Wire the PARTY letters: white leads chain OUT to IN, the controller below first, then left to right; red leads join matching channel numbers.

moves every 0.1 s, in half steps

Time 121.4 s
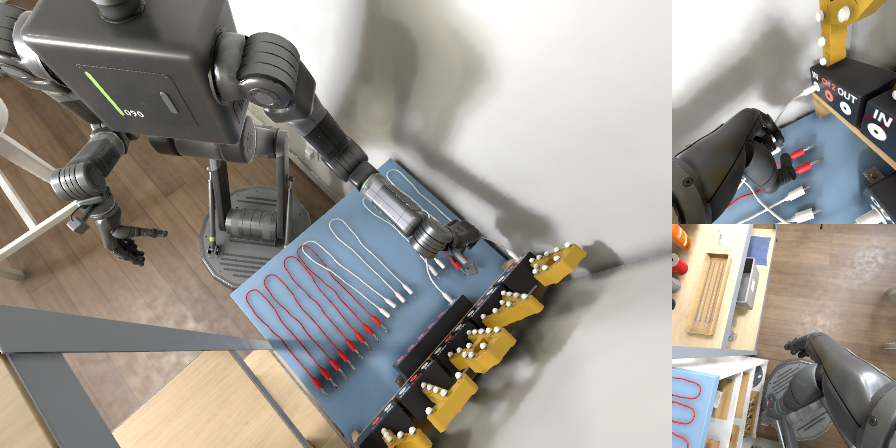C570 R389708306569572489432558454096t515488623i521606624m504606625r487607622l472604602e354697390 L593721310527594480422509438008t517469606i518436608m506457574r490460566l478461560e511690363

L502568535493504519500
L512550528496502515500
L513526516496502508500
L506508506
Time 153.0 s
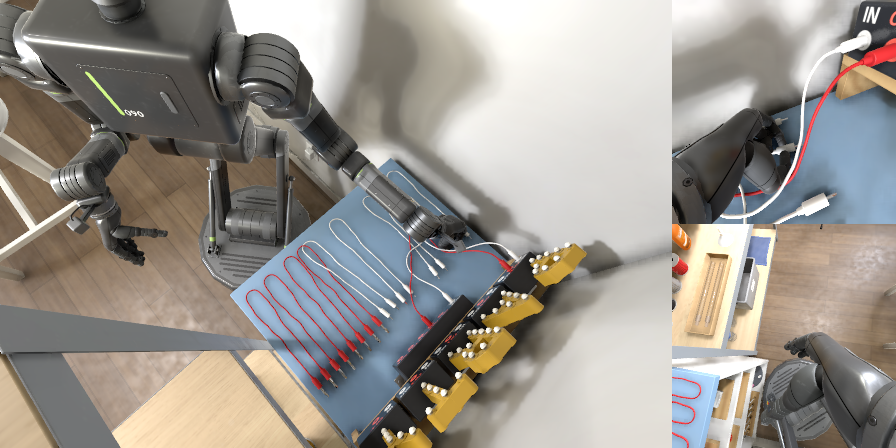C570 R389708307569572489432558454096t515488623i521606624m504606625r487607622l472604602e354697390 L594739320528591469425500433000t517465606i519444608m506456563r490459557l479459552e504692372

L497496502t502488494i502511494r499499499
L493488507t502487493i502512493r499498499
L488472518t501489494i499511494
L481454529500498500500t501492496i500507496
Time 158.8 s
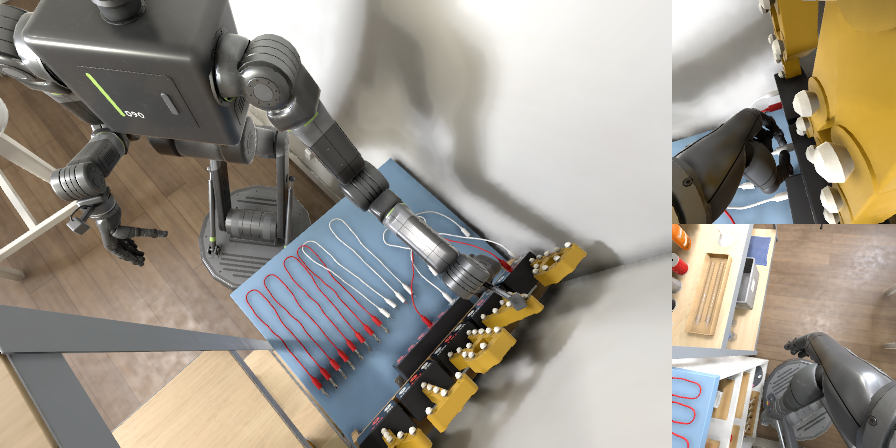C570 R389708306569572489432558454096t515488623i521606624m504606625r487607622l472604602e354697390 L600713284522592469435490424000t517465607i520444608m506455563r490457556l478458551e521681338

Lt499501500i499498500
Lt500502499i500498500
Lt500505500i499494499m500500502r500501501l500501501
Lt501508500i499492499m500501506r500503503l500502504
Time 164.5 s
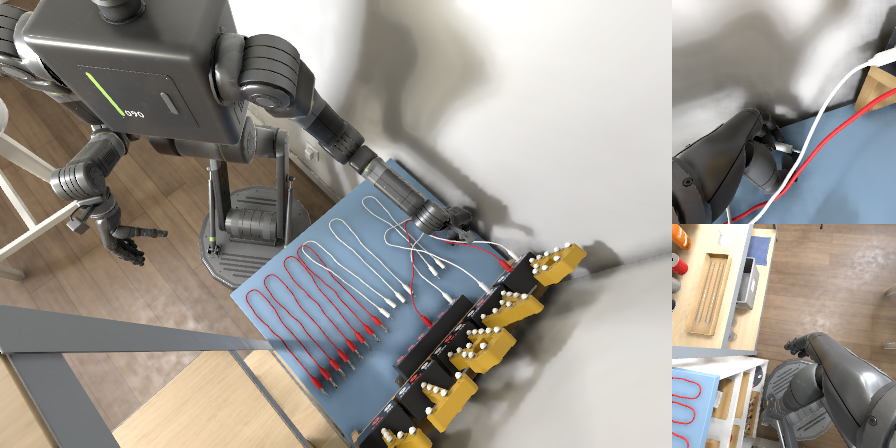C570 R389708306569572488432558454096t515488623i521606624m504606625r487607622l472604602e354697390 L600739327529591470428500431012t518472606i517434608m506457574r490460566l478461559e508690376

L496500501500514500500
hold
hold
hold
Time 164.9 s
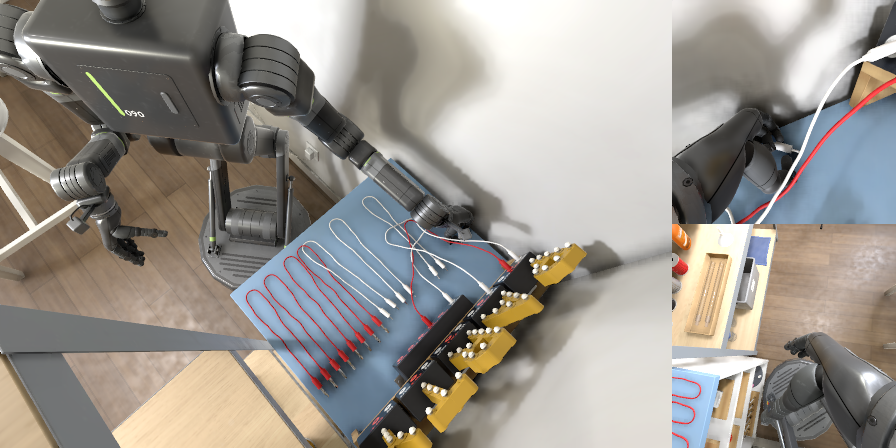C570 R389708306569572489432558454096t515488623i521606624m504606625r487607622l472604602e354697390 L600739328527591468424500435012t518473606i517434608m506457574r490460566l478461559e508689379

Lt500495500i501505500
hold
hold
Lt500501500i500501500
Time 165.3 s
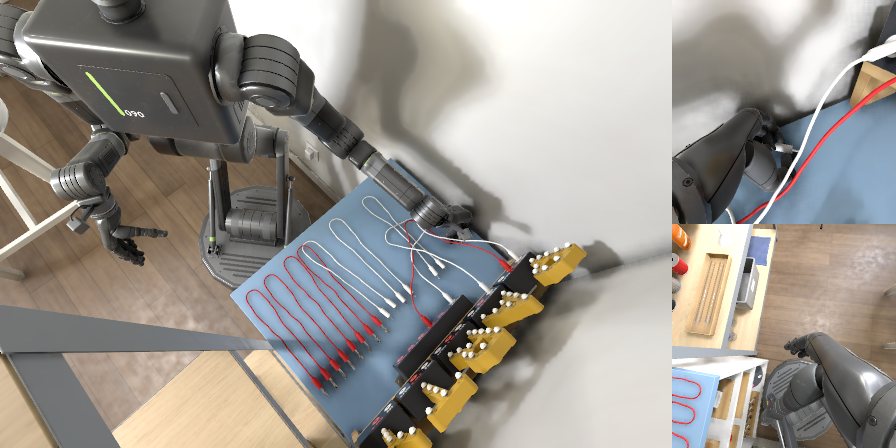C570 R389708306569572488432558454096t515488623i521606624m504606625r487607622l472604602e354697390 L600739327527591468424500435007t518469606i518438608m506457574r490460566l478461559e508689379

Lt500498499i500505498m500500499r500500499l501500499
Lt500493497i501509496m500500497r500500497l501500497
Lt501488495i502512494
Lt501489495i502510495m500500497r500500497
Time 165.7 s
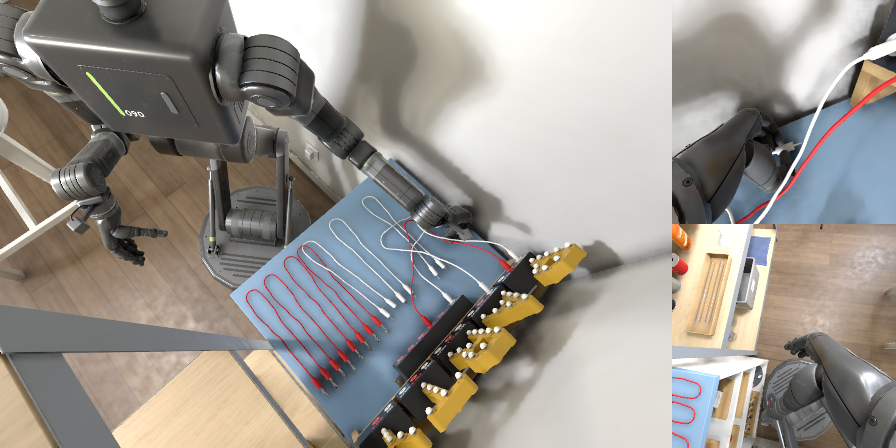C570 R389708306569572489432558454096t515488623i521606624m504606625r487607622l472604602e354697390 L600740328527591468424500435000t518465605i519443605m506457571r490460563l479461557e508689379

Lt500494498i501505498m500500497r500500497l501500498
Lt499498500i500503500m500500497l501500498
Lt500497499m500500497r500500497l500500498
Lt500496499i501504499m500500497r500500497l500500498
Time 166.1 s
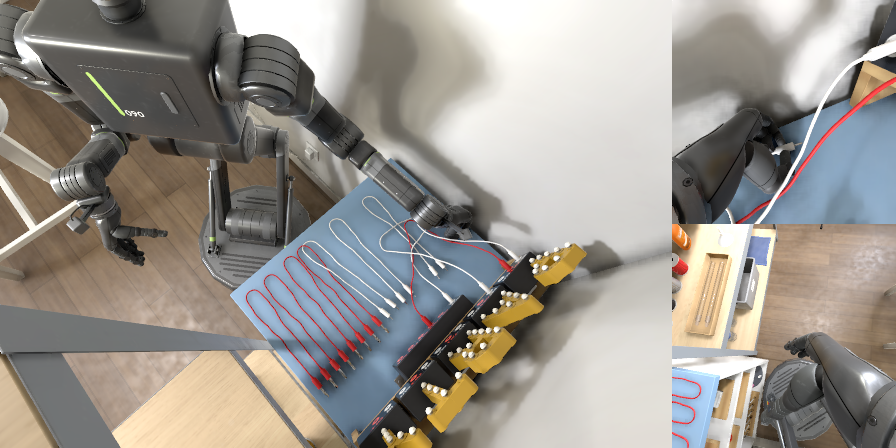C570 R389708307569572488432558454096t515488623i521606624m504606625r487607622l472604602e354697390 L600739328527591468424500435000t518465605i519443607m506457568r490460561l479461555e508689379

Li501505498m500500497l500500498
Lm500500497r500499497l500499498
L494492502
L490480507e499494517
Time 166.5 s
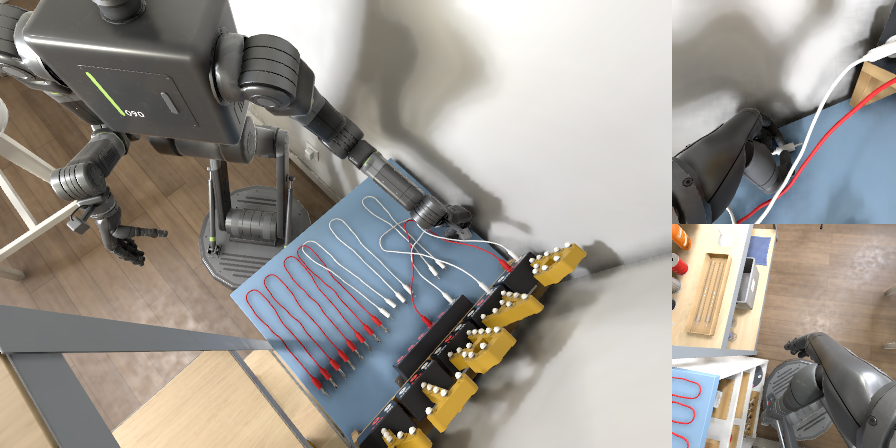C570 R389708307569572489432558454096t515488623i521606624m504606625r487607622l472604602e354697390 L599739328527591468424500435000t518465606i519443607m506457564r490459557l479460552e508689379

L485464510t500495498i501505498m500499499r500499499l500499499e496494527
L482448512501498497500e493494526
L479430512504496495500e494496523
L483414504506496494500m500499499r499499499l500499499
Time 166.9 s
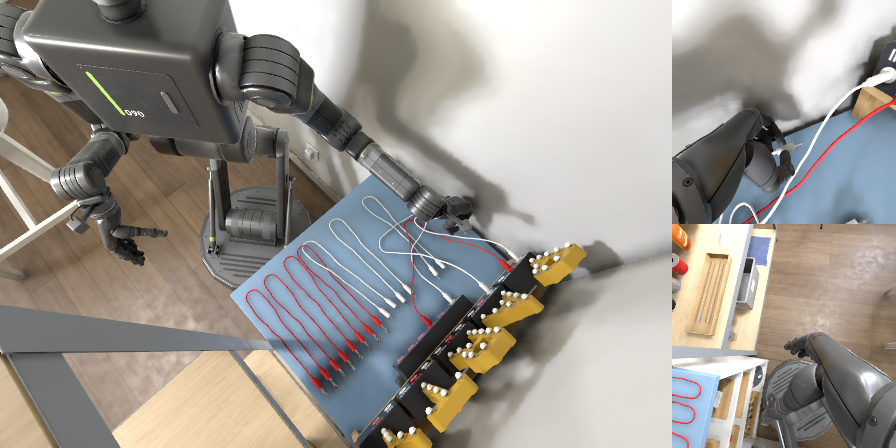C570 R389708307569572488432558454096t515488623i521606624m504606625r487607622l472604602e354697390 L596729330529591469425502434001t518465606i519443607m506456563r490458557l478459551e507688384

L494408484509496492500t500493497i501506497
L504412463511494491500t500492496i501508496r499498499
L510426440511494491500t500491496i501509496r500499500e545490448
L515444422509494492500t500492496i501508496e549488433
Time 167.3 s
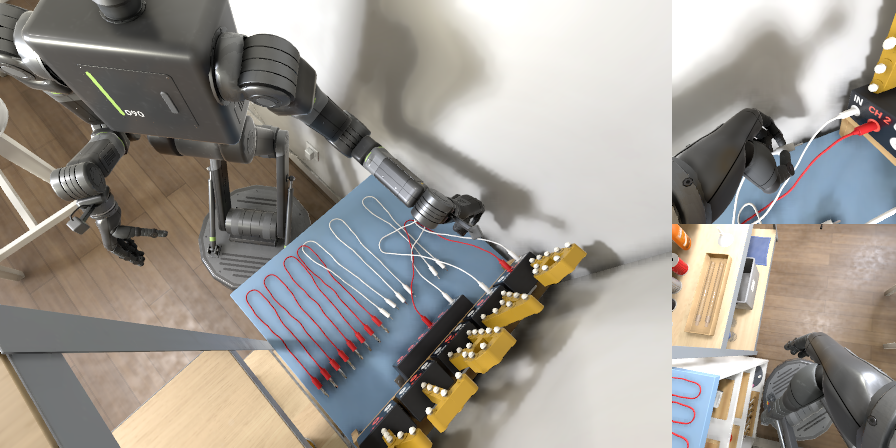C570 R389708306569572488432557454096t515488623i521606624m504606625r487607622l472604602e354697390 L597711322537590477428512431001t518465606i519444608m506455562r490457556l478458551e512687379

L516468410509494492500t500495498i501505498e545488419
L516488405509494492500e536490413
L515502415507496493500e528488419
L517508431504496495500i501505497e518490433
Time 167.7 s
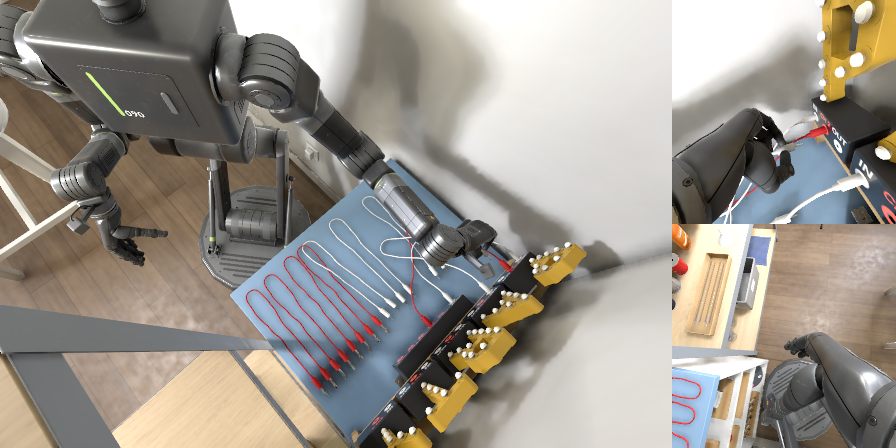C570 R389708306569572489432558454096t515488623i521606624m504606625r487607622l472604602e354697390 L601709305542589484432519430001t518465606i519444608m506455562r490457556l478458551e520685362

L516514448502498496500e512490449
L514518464
L512514475
L508510483
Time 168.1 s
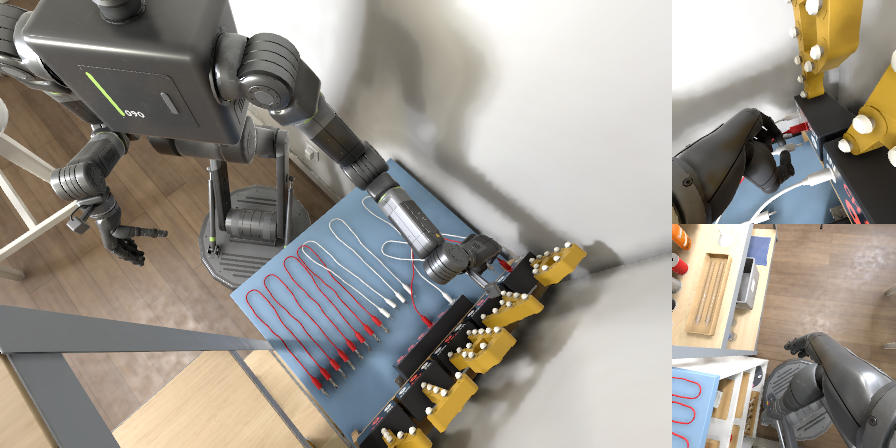C570 R389708307569572488432558454096t515488623i521606624m504606625r487607622l472604602e354697390 L605713298543589485432521429001t518465606i519444608m506455562r490457556l478458551e522683353

hold
hold
hold
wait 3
L498500497
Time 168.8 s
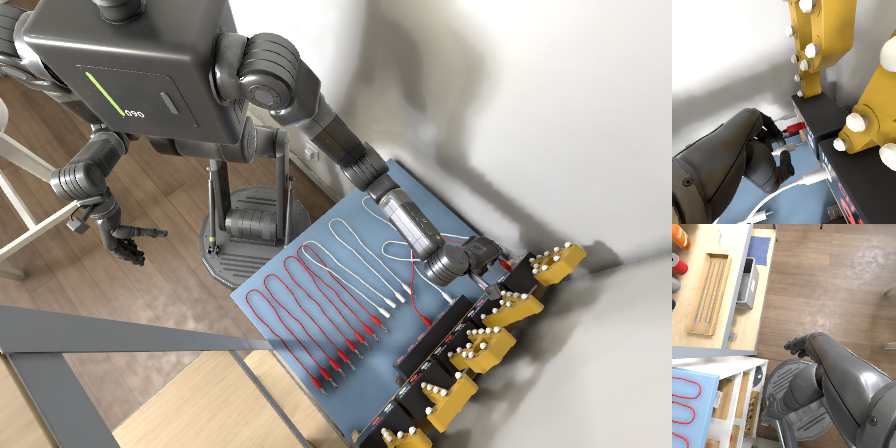C570 R389708307569572489432558454096t515488623i521606624m504606625r487607622l472604602e354697390 L605713298543589484432521429001t518465606i519444608m506455562r490457556l478458551e522683352

hold
hold
hold
L498496494499498498500
L502494489497494499500
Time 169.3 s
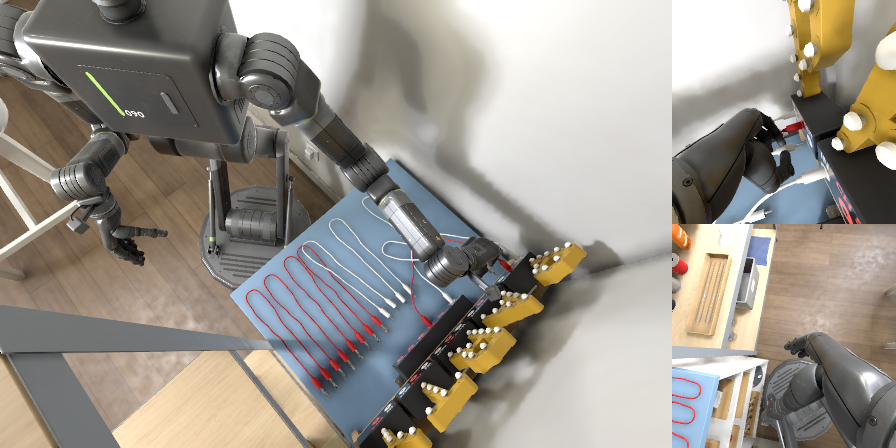C570 R389708307569572488432558454096t515488623i521606624m504606625r487607622l472604602e354697390 L605713297544589484433520429001t518465606i519444608m506455562r490457556l478458551e522683352

L504494488497494499500
L507494488499496498500
L506496491
L506496491
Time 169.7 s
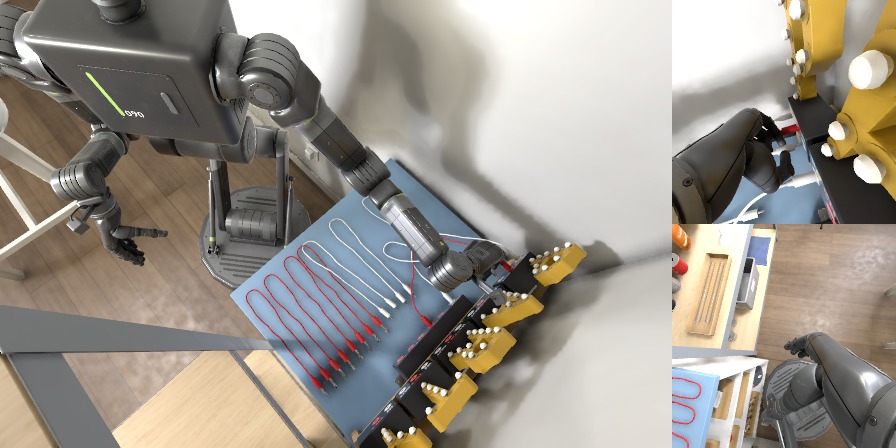C570 R389708306569572489432558454096t515488623i521606624m504606625r487607622l472604602e354697390 L607713295545588485435520427001t518465606i519444608m506455562r490457556l478458551e523682348

hold
hold
hold
L501498494t501490495i502509495m500500501r500500501l501501501
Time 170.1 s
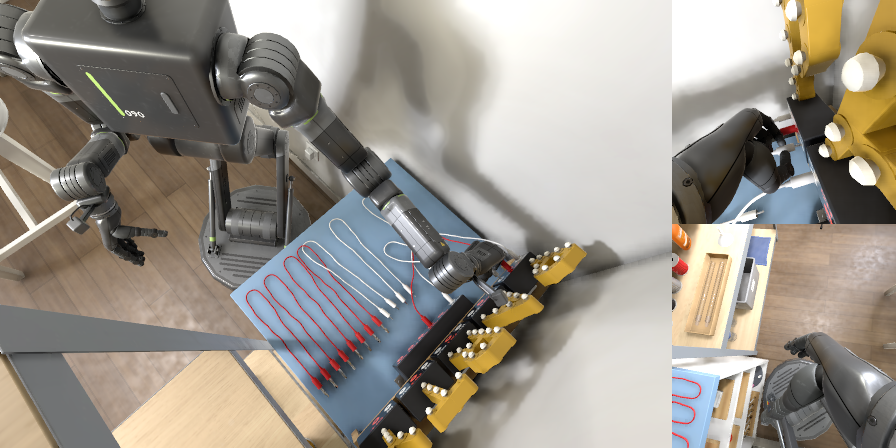C570 R389708307569572488432558454096t515488623i521606624m504606625r487607622l472604602e354697390 L607713295545588485435520427001t518465606i519444608m506455562r490457556l478458551e523681348

L503498491t502485492i503513492
L506494487
L506494484t502483490i503516490r500500499
L508496483t503481488i504519487
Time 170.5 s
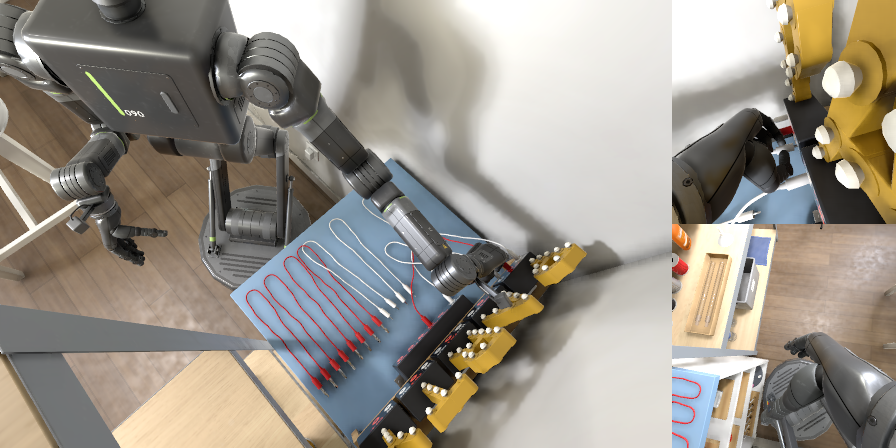C570 R389708307569572488432558454096t515488623i521606624m504606625r487607622l472604602e354697390 L608712293544588485435520427000t516464606i518443608m506455563r490457556l479459552e524680346

L505500482t504478485i505521484l500499499
L506502484t506476483i506524481m500500499
L507504486t506474481i506526478
L508502487t507472478i507528475
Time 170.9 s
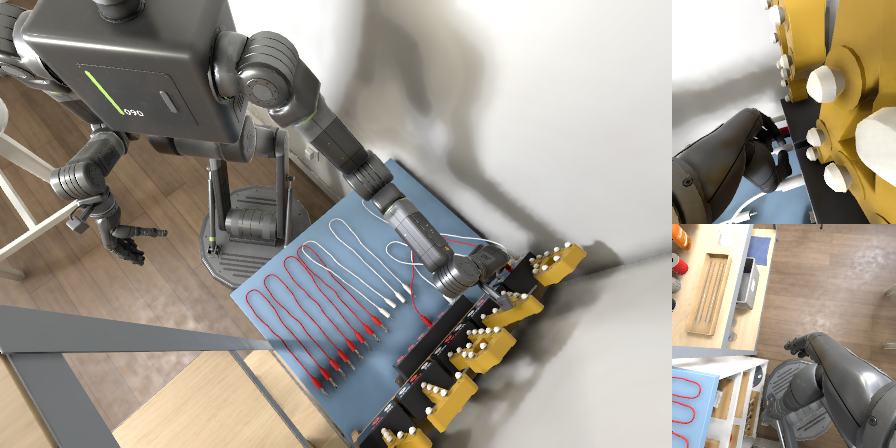C570 R389708307569572488432558454096t515488623i521606624m504606625r487607622l472604602e354697390 L609713292544588484435520427000t515463606i518443608m506455563r490457556l478458551e524680344

L507498488
hold
hold
L499498496
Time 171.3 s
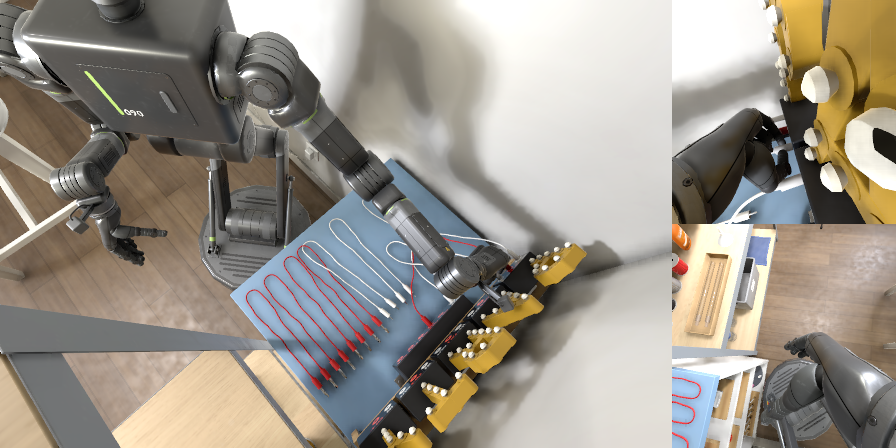C570 R389708307569572488432558454096t515488623i521606624m504606625r487607622l472604602e354697390 L609713292544588484435520427000t515462606i518443609m506455562r490457556l478458551e524679344

L492498503
hold
L492498503
hold
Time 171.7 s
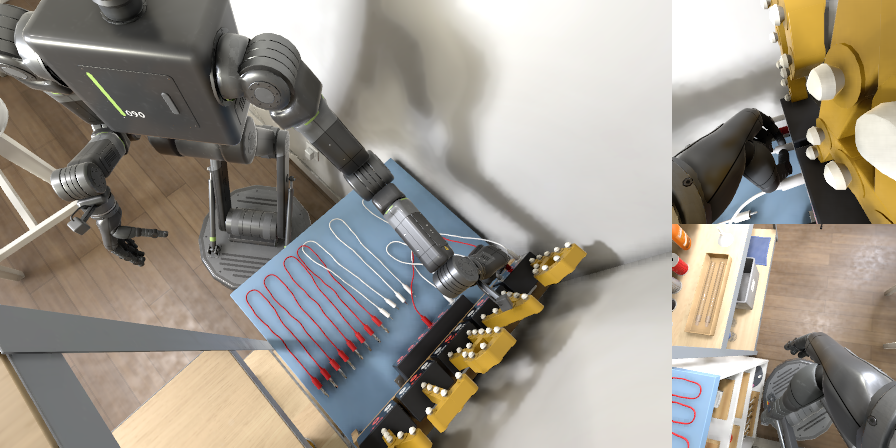C570 R389708306569572488432557454096t515488623i521606624m504606625r487607622l472604602e354697390 L609713292544588484434520427000t516462606i519443609m506455562r490457556l478458551e524680345

hold
hold
hold
L497496499500500500500
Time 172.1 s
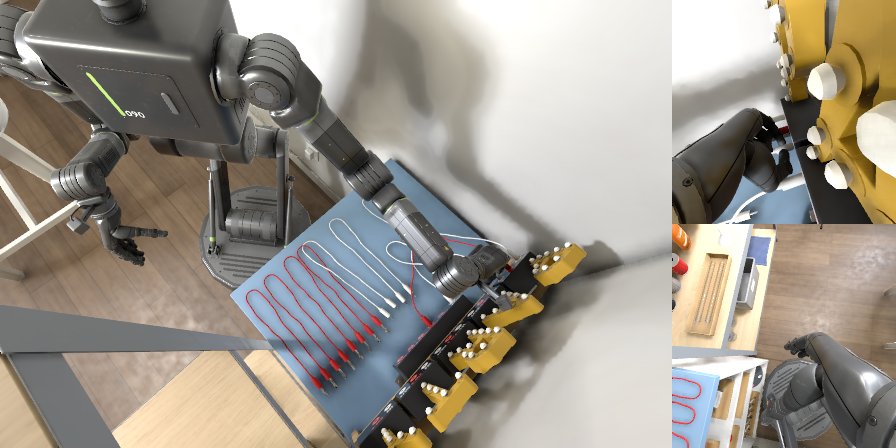C570 R389708306569572488432558454096t515488623i521606624m504606625r487607622l472604602e354697390 L609713292544588484434520427000t517462607i519443609m506455562r490457556l478458551e524680345

hold
hold
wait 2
L497498499500500500500
hold
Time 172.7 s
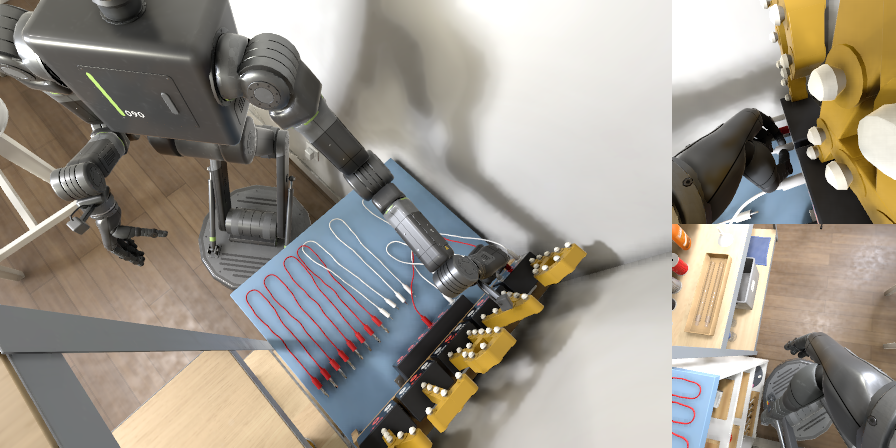C570 R389708306569572489432558454096t515488623i521606624m504606625r487607622l472604602e354697390 L609713292543589484434519427000t517463607i519443609m506455562r490457556l478458551e524680345

hold
hold
Lt504482488i504520486
Lt501497498i501504498
Lt500501500i500499500
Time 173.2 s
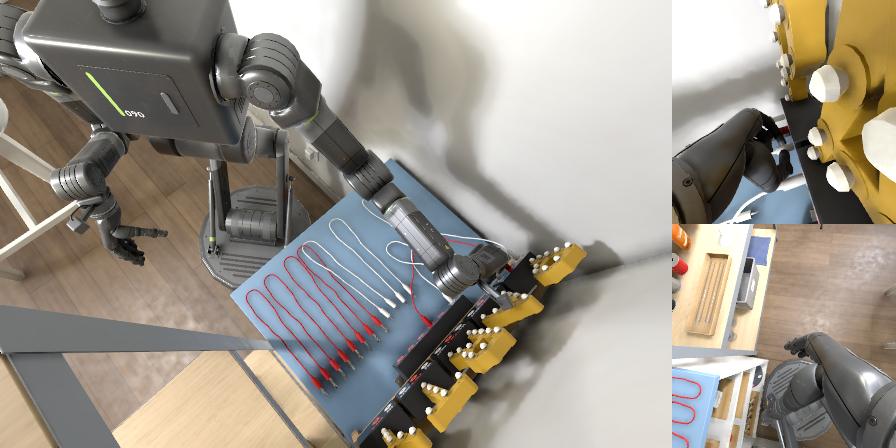C570 R389708307569572489432558454096t515488623i521606624m504606625r487607622l472604602e354697390 L609713292543589484434519427000t517464607i519443609m506455562r490457556l478458551e524680345

Lt500501500i500498500
Lt500502500i500498500
L498498497t500503500i500498500
Lt500507501i499494499m500501503r500501502l500501502
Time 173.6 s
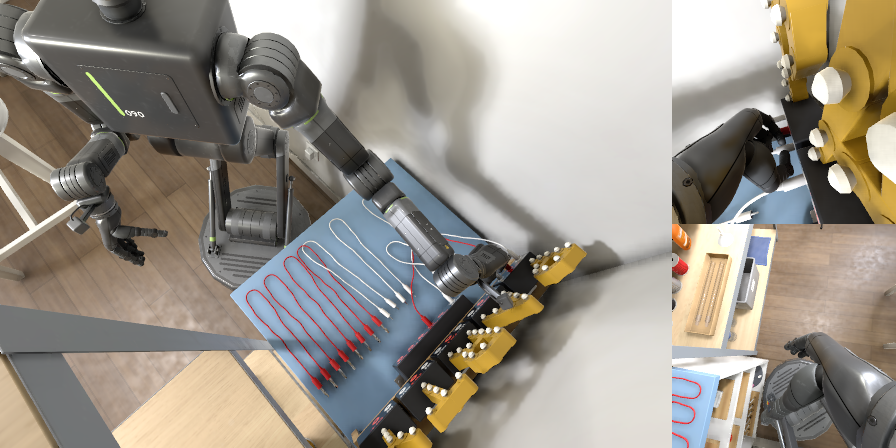C570 R389708307569572489432558454096t515488623i521606624m504606625r487607622l472604602e354697390 L609712292543589484434519427002t517465607i519440609m506455562r490457556l478458551e524680345

Lt500508501i499496499m500502507r500501504l500501503
Lt500508500m500501508r500503505l501502506
Lm500501507r500501506l500501503
Lm500500505
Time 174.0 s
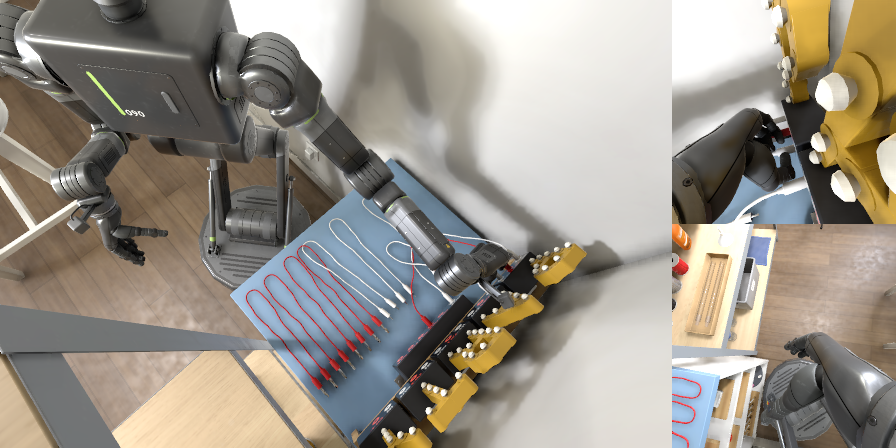C570 R389708307569572489432557454096t515488623i521606624m504606625r487607622l472604602e354697390 L609712293543589484434519427006t517468606i518437607m506457571r490460562l478460556e524680345

Lt501506500r500500504l500500502
L491498494
L487492494501498497500t501506500r500500502
L479482497t501507499l500500502
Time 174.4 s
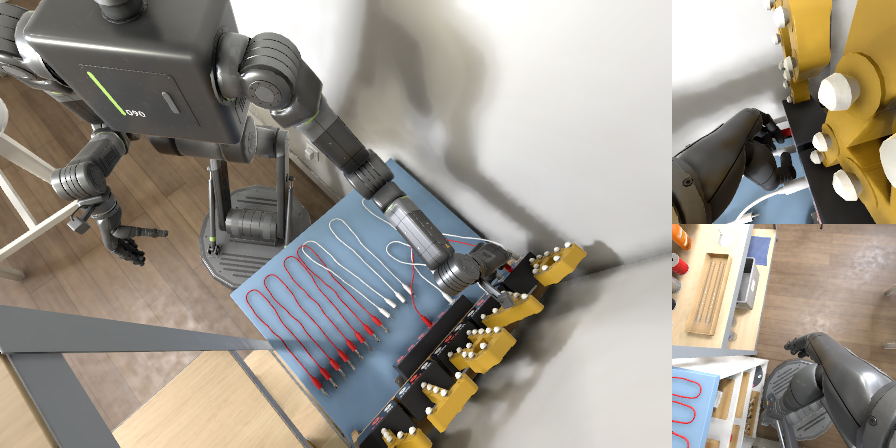C570 R390708307569572489432557454096t515488623i521606624m504606625r487607622l472604602e354697390 L609712293544588484435519427006t518468606i518437608m506457573r490460565l478460558e524680346

L464470500t500507500m500500501
L443466505498500501500
L421476507499502503500l501501501
L408484506498502504500t499498501
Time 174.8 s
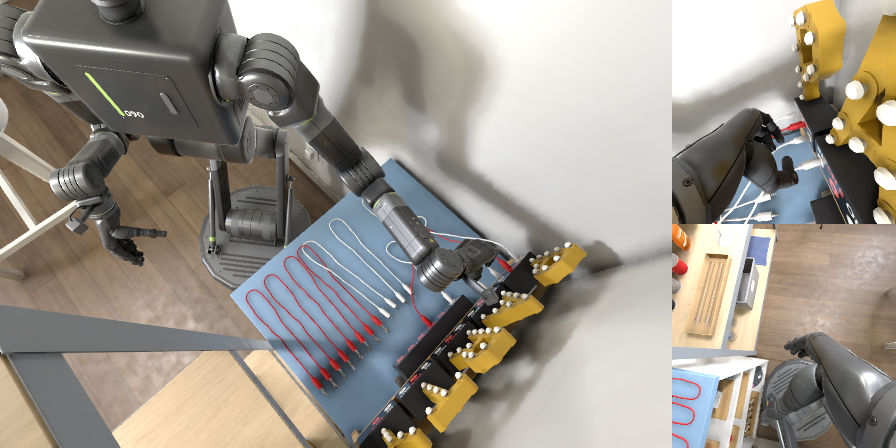C570 R389708306569572488432558454096t515488623i521606624m504606625r487607622l472604602e354697390 L596706294543589483434518427013t518474606i518436608m506457574r490460566l478461559e520684349

L403494495496502505500t499495501e462528523
L401502482496504505500i500501500e462524511
L400508469496504505500t500497500e460522498
L400512461496504505500
